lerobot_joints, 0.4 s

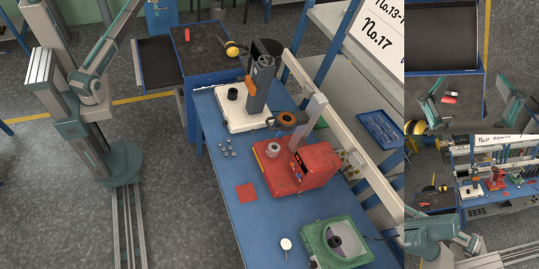R joints -53 104 227 221 0 -104 53, 576 709 287, 0 0 -100, 0 100 0, 96. Torso joints 659. Base. Camera 449 -1257 1311, 14 57 -81, 97 -25 0
{"j1.pos": -53.5, "j2.pos": 103.7, "j3.pos": 227.1, "j4.pos": 221.5, "j5.pos": 0.0, "j6.pos": -103.7, "j7.pos": 53.4, "grip.pos": 100, "t1.pos": 658.8, "forward.pos": 0.0, "left.pos": 0.0, "turn_left.pos": 0.0}

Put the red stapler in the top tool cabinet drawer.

{"j1.pos": -52.3, "j2.pos": 103.5, "j3.pos": 225.4, "j4.pos": 219.8, "j5.pos": 0.0, "j6.pos": -103.4, "j7.pos": 50.0, "grip.pos": 100, "t1.pos": 658.8, "forward.pos": 0.0, "left.pos": 0.0, "turn_left.pos": 0.0}
